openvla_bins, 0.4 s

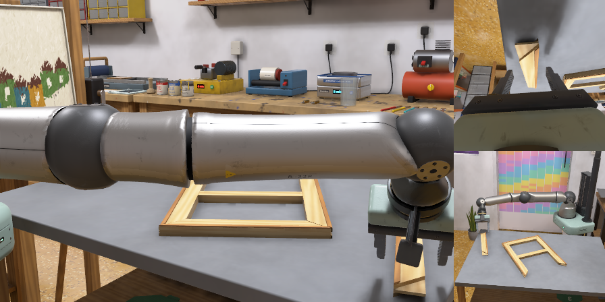R 253 139 695, 21 65 73, -95 -5 32, 68. Camera 340, -2 -98 -22

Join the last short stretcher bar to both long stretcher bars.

134 145 147 128 128 128 157
